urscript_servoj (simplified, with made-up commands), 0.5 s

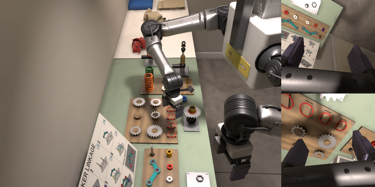R joints 81 20 -110 115 -108 74 -101, 372 -25 141, -1 0 -100, -36 93 0, 94. L joints 4 99 10 113 103 -99 25, 371 498 433, 0 0 -100, 0 100 0, 94. Torso joints 537. Base. Camera 651 876 1040, -11 -76 -64, -98 19 -6
right: servoj([1.4078, 0.3472, -1.9167, 2.0123, -1.8841, 1.2829, -1.7678])
right: rq_move(0)
left: servoj([0.0639, 1.7212, 0.1709, 1.9732, 1.8032, -1.7251, 0.4283])
left: rq_move(0)
set_torso([0.537])
set_base([0.000, 0.000, 0.0000])

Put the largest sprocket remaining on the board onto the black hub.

right: servoj([1.3211, 0.2666, -1.9174, 1.6168, -1.8503, 1.1838, -2.0096])
left: servoj([0.0656, 1.7199, 0.1701, 1.9735, 1.8028, -1.7268, 0.4285])
